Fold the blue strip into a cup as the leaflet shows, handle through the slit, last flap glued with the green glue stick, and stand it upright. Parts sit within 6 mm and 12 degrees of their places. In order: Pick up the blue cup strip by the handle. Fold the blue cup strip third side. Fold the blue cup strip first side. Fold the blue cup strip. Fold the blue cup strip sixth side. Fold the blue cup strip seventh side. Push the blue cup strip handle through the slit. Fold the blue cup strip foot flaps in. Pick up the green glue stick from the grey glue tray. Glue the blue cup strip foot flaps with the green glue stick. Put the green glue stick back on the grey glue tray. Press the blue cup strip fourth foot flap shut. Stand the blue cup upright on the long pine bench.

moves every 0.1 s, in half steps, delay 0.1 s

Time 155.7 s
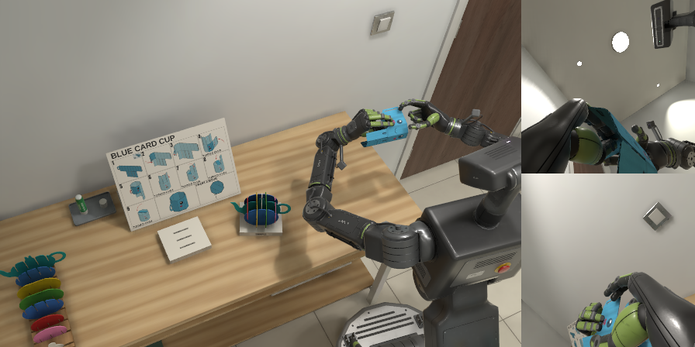C551 R628813559404500472473483595063t515508625i524585625m506586625r490540566l479539559e751832526 L616820556599490512508598518000t515459624i523449626m507448624r490458556l478458551e557849485

R496514501
R500516502
R500516500
R499516496
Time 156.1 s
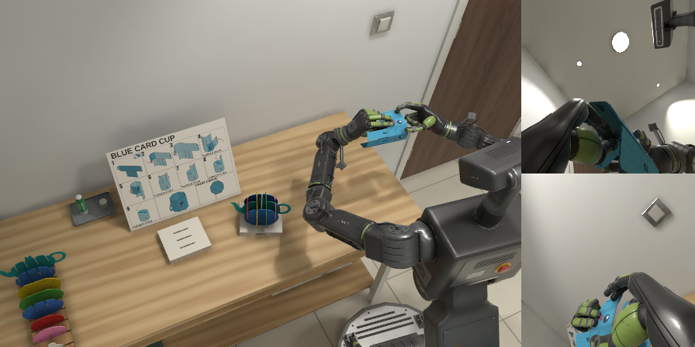C551 R627817559404500472473483595063t515508625i524585625m507586625r490540566l479539559e750836526 L616820556599490512507598518000t516459624i523449626m507449624r490457556l478458551e557849485

R499516494
R501510494
hold
hold
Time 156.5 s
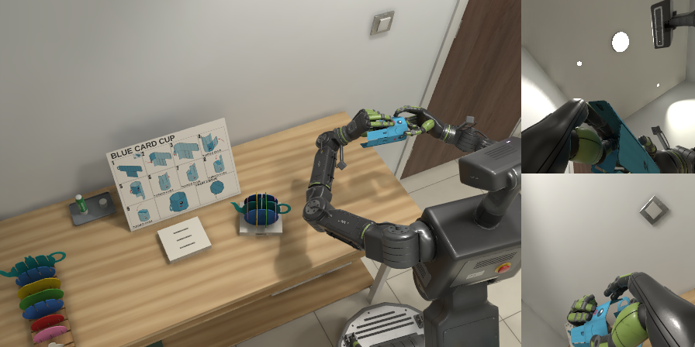C551 R627820559404500472473483595063t515508625i524585625m507586625r490540566l479539559e749839525 L616820556599490512507598518000t516459624i523449626m507449624r490457556l478458551e557849485

hold
hold
Rm499499500
R498500498
hold
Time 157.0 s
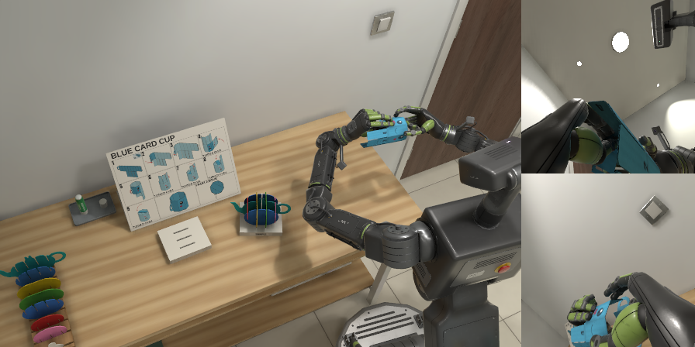C551 R627820559404500472473483595063t515508625i524585625m506586625r490540566l479539559e749839525 L616820556599490512507598518000t516459624i523449626m507449624r490457556l478458551e557849485

L497498496
hold
hold
R501500490496498501500
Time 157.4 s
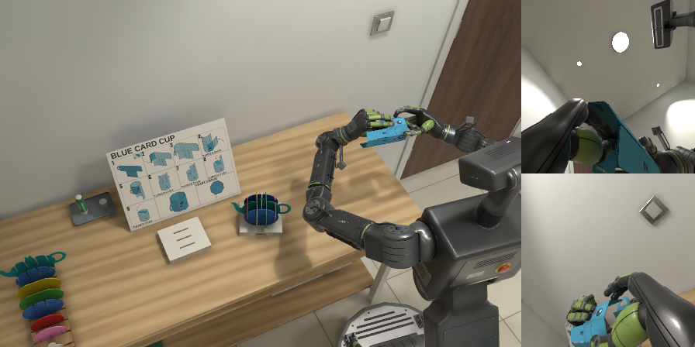C551 R626821559404500472473483595063t515508625i524585625m506586625r490540566l479539559e749839525 L615820556599490512507598518000t516459624i523449626m507449624r490457556l478458551e557849485

R502502484492498501500
R503504481m500499500
R503506481m501499500
R504504483
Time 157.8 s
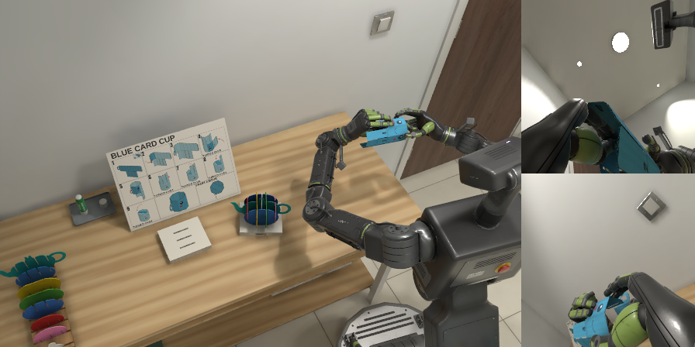C551 R627821557404498472472486595063t515508625i524585625m506586625r490540566l479539559e750840524 L615820556599490512508598518000t516459624i523449626m507449624r490457556l478458551e557849485

R502504486
R501500490
hold
R498496500i500496500
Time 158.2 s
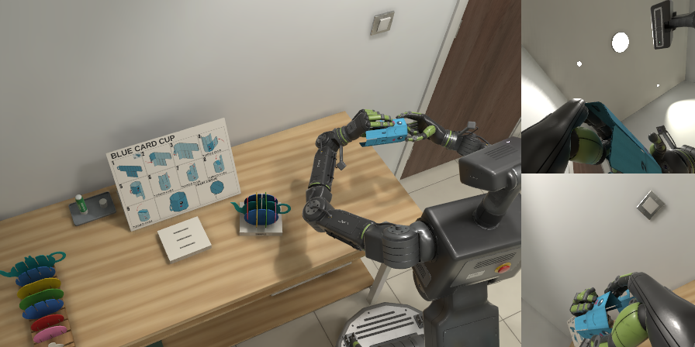C551 R627822555404498472472486595064t515508625i524588625m507586625r490540566l479539559e751841522 L615820555599490512508598518000t516459624i524449626m507449624r490457556l478458551e557849485

R497494508
R494488517i500496500
R495482521i500497500
R511482523i500499500m499500500
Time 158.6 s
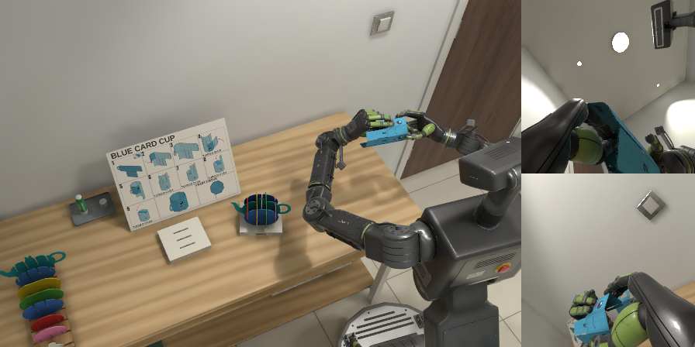C551 R627821557404498471472486595062t515508625i524585625m507585625r490540566l479539559e750840524 L615820556599490512508598518000t516459624i523449626m507449624r490457556l478458551e557849485

R531484520i500501500
R545484518
R547486515
R530492510i500501500m501500500
